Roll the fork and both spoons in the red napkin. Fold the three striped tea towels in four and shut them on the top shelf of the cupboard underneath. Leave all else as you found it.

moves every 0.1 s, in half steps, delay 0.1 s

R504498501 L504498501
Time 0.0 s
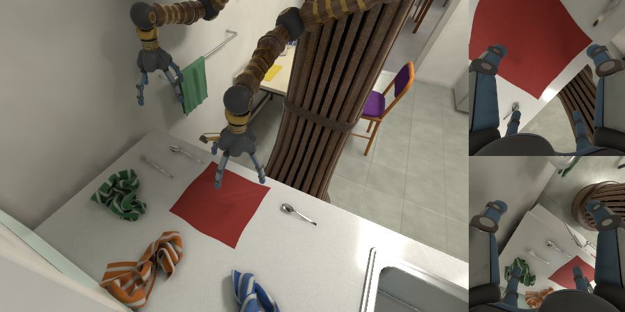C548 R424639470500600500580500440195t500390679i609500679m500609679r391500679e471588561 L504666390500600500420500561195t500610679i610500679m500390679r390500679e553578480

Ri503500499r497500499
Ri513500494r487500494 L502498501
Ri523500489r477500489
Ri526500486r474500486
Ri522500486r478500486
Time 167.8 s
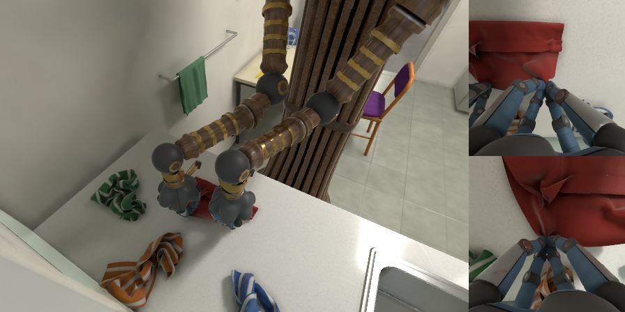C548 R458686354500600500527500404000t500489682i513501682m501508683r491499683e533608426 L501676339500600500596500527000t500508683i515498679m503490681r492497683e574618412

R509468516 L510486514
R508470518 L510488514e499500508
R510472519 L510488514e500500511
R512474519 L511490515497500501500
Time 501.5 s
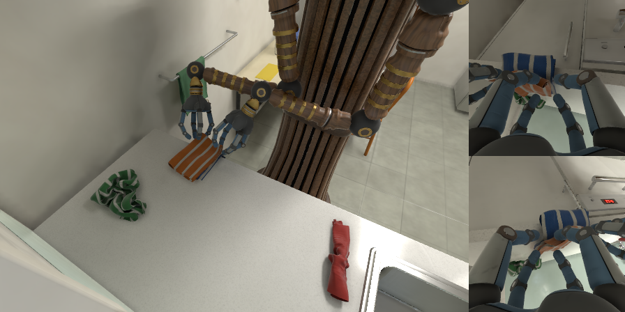C548 R458685448500577436537440429048t500466679i534500679m500534679r466500679e560643476 L489685431446577466581559506048t500534679i534500679m500466679r467500679e627648428

hold
R502496507 L508498501
R499496513 L516496504
R497496520 L526496506
R494496526 L530494505
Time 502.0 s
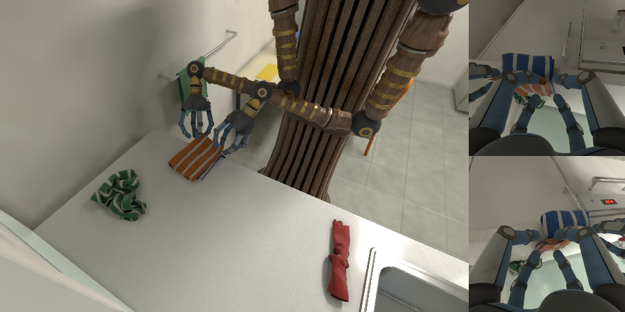C548 R458684449500577436537440429048t500466679i534500679m500534679r466500679e560643477 L491685431446577466581559506048t500534679i534500679m500466679r467500679e628648428

R491492524 L530492501
R486490520e474506505 L530490494
R481488516 L528490489
R478486513 L527488487
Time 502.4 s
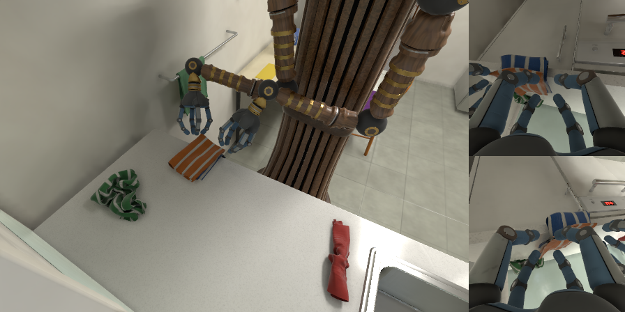C548 R456683454500577436537440429048t500466679i534500679m500534679r466500679e556644478 L496683431446577466580559506048t500534679i534500679m500466679r467500679e634647429

R483482506 L521482484
R487478501 L516480485
R488474498 L512476485
R489474496 L510474485
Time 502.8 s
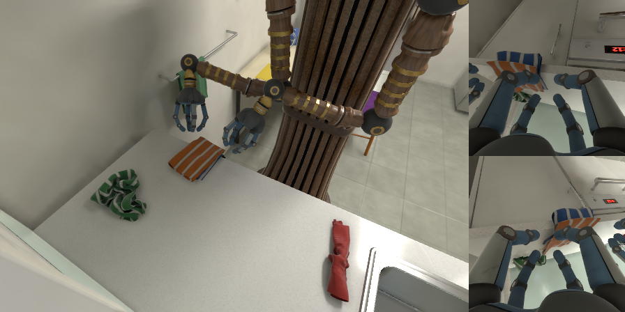C548 R451680456500577436537440429048t500466679i534500679m500534679r466500679e551645481 L501681428446577466580559506048t500534679i534500679m500466679r467500679e639647430

R489474494 L508472484
R489472494 L508474484
R491472495 L508474486
R494472493 L506474485
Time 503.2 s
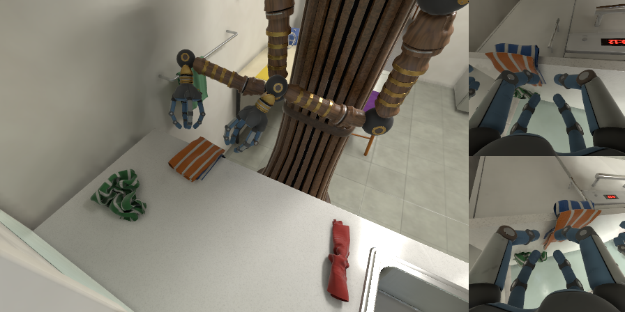C548 R448675455500577436537441429048t500466679i534500679m500534679r466500679e547646483 L502675425446577466580559506048t500534679i534500679m500466679r467500679e640647430

R495472492 L504472484
R495470490 L504472484
R496472488 L504472484
R496472488 L504474484
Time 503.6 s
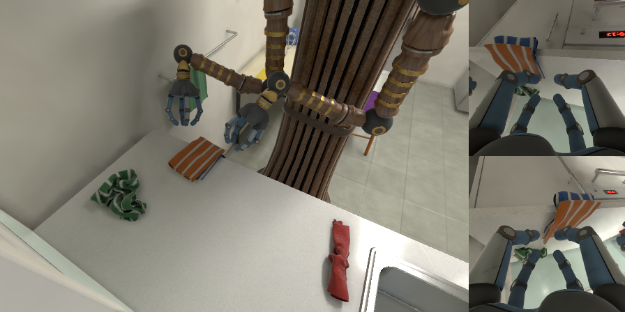C548 R446668453500577436537441428048t500466679i534500679m500534679r466500679e544647485 L503669421446577466580559506048t500534679i534500679m500466679r467500679e639647430

R497474490 L503476486
R498478493 L502478488
R500484496 L504484491
R501490496 L504490495
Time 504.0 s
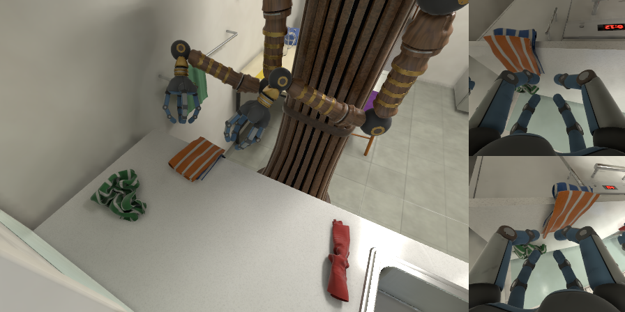C548 R445663451500577436537441429048t500466679i534500679m500534679r466500679e541647487 L503664418446577466581559506048t500534679i534500679m500466679r467500679e638647430

R503494499 L503494499
hold
hold
hold
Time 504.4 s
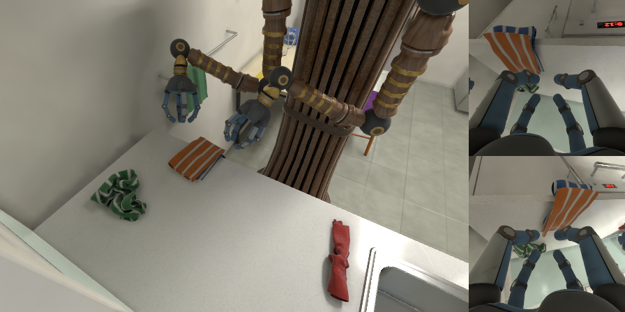C548 R445662450500577436537440429048t500466679i534500679m500534679r466500679e541647487 L503662417446577466580559506048t500534679i534500679m500466679r467500679e637647430

L495500485504502501500t500495500i495500500m500504500r505500500
L482500468508502501500
L470500450513504501500m500504500r504500500
L461502434515506501500t500497499i496500498m500503499r503500499
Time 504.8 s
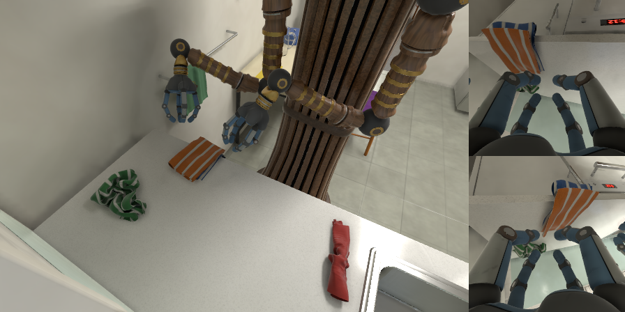C548 R445662450500577436537440429048t500466679i534500679m500534679r466500679e541647487 L500663412445578470580559507041t500529679i530500679m500469679r470500679e636647429

L457502428516506504500t500500499i499500500m500502500r501500500
L458502430518506505500t500501500
L458502430518506503500t500501501
L458502430516506502500
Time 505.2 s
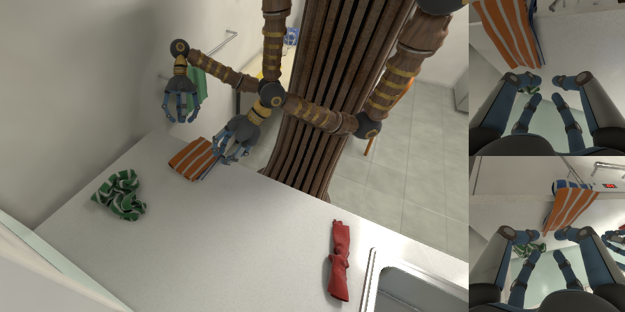C548 R444662450500577436537440429048t500466679i534500679m500534679r466500679e541647487 L490664397443580482580559511038t500529679i529500679m500471678r472500679e627648425

L458502430516506502500
L458502430516504504500
L454506435516504504500
L450512440516504504500
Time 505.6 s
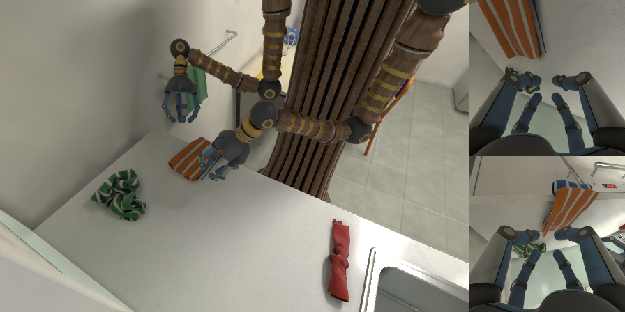C548 R445662450500577436537440429048t500466679i534500679m500534679r466500679e541647487 L480665383441580494579559515038t500529679i529500679m500471679r472500679e615647418

L446516445514504503500
L443518448514502503500
L443518448514502503500
L443518448514502503500
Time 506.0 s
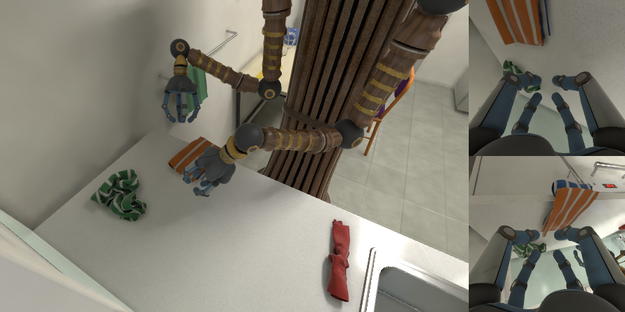C548 R445662450500577436537440429048t500466679i534500679m500534679r466500679e541647487 L467669371439579505579559520038t500529679i529500679m500471679r472500679e603644409

L442518450514502503500
L442520450512502502500
L442520450512502502500
L441520452512502502500
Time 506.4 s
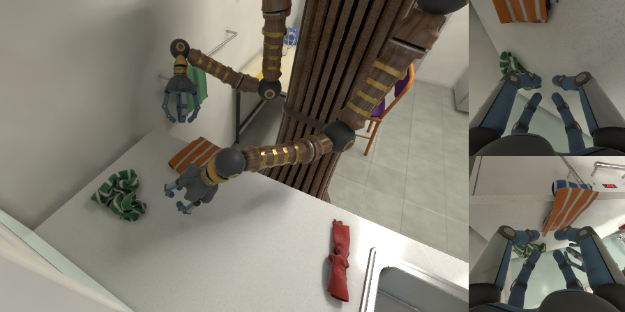C548 R445662450500577436537440429048t500466679i534500679m500534679r466500679e541647487 L454673360438577514578558524038t500529679i529500679m500471679r472500679e590638399

L440526462510502502500
L440532473506500502500
L444532483
L454528491
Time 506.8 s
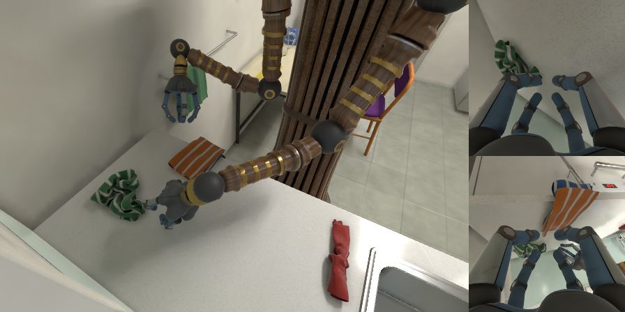C548 R444662450500577436537440429048t500466679i534500679m500534679r466500679e541647487 L440679352438575521578557528038t500529679i529500679m500471679r472500679e576628389

L467520496
L479514498
hold
L501502503
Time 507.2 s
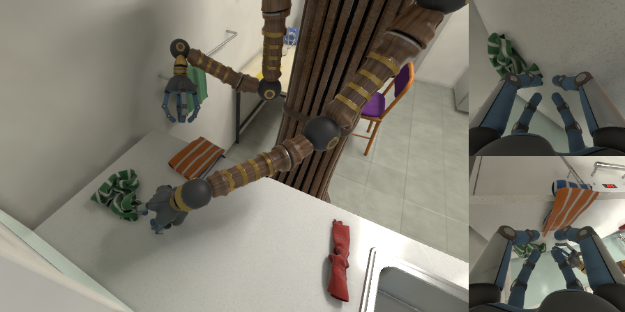C548 R445662450500577436537440429048t500466679i534500679m500534679r466500679e541647487 L433684350437575520577557527038t500529679i529500679m500471679r472500679e569622386

hold
hold
L499500504
L494502504
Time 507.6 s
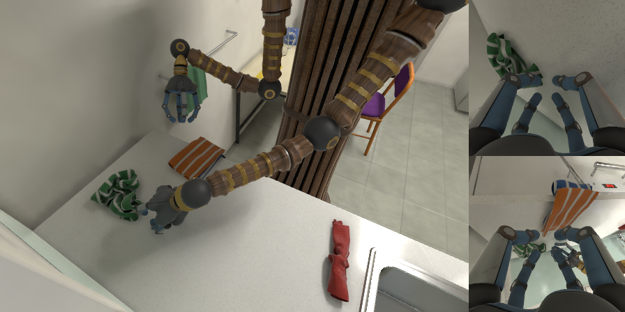C548 R445662450500577436537440429048t500466679i534500679m500534679r466500679e541647487 L433684350437575520577557527038t500529679i529500679m500471679r472500679e569622386

L491502507
L488502508
L488504510
L488504510
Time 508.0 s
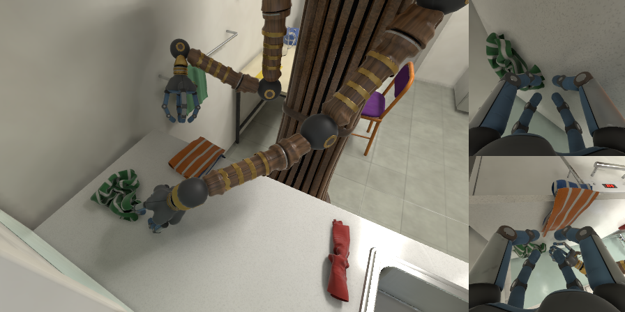C548 R445662450500577436537440429048t500466679i534500679m500534679r466500679e541647487 L430685352437575520578557527038t500529679i529500679m500471679r472500679e566620386

L488506510
L488504510
L488502510
L486498510
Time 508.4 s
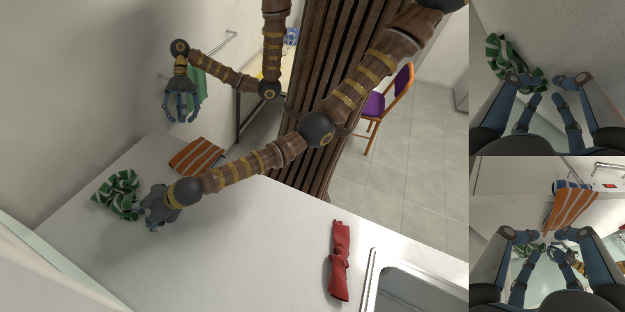C548 R445662450500577436537440429048t500466679i534500679m500534679r466500679e541647487 L427687354438576520578557527038t500529679i529500679m500471679r472500679e563618386

L486498510
L488500510
L488498508
L491498507
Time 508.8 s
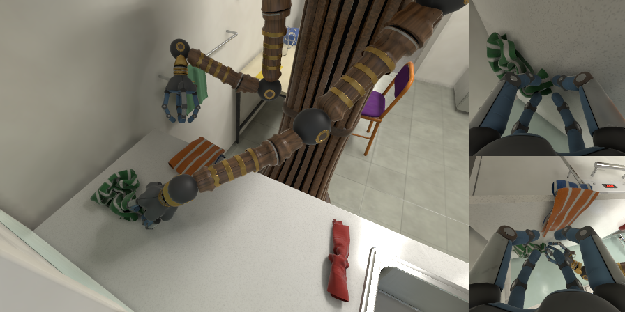C548 R445662450500577436537440429048t500466679i534500679m500534679r466500679e541647487 L422687356437575520577557527038t500529679i529500679m500471679r472500679e560615386

L495498507
L498498506
hold
hold
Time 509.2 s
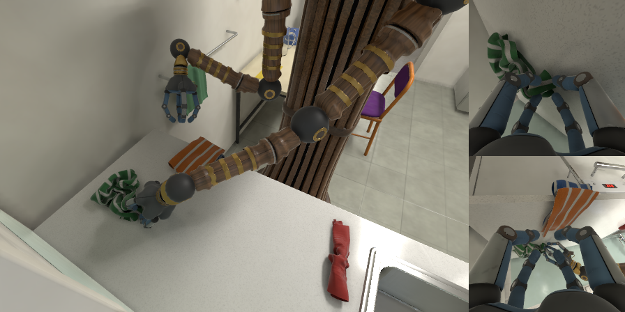C548 R445662450500577436537440429048t500466679i534500679m500534679r466500679e541647487 L421688357438576520578557527038t500529679i529500679m500471679r472500679e558614386

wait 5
Lt500494499i494500500m500504500r505500500
hold
L501498503t500494500i494500500m500504500r505500500
L500498504t500495500i494500499m500505500r505500500
Lt500496500i494500499r505500500
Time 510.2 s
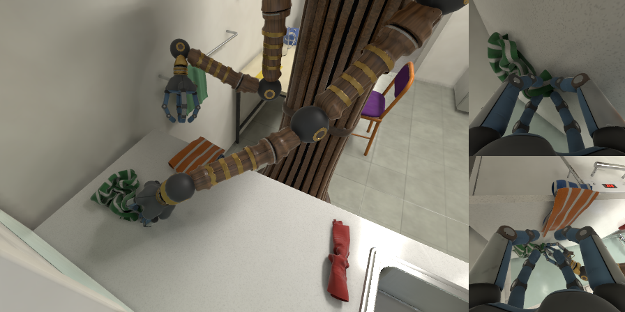C548 R445662450500577436537440429048t500466679i534500679m500534679r466500679e541647487 L420688357437575520577557527029t500523679i524500679m500475679r476500679e558613386

L501498503t500495500i494500500m500505500r505500500
L501498503t500495500i495500500m500505500r506500500
L501496503t500495500i495500500m500505500r506500500
L501498503t500495500i494500500m500505500r506500500
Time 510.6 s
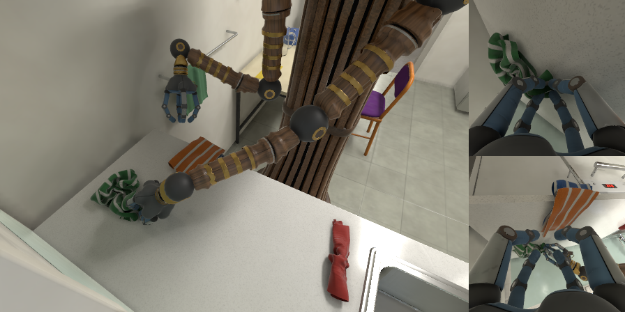C548 R445662450500577436537440429048t500466679i534500679m500534679r466500679e541647487 L420688358437575520577557527018t500518679i518500679m500479679r481500679e557613387

Lt500495500i495500500m500505500r506500500
L503498503t500495500i494500500m500505500r506500500
L503498503t500495499i494500499m500506499r507500499
L501498503t500494499i493500499m500506499r508500499
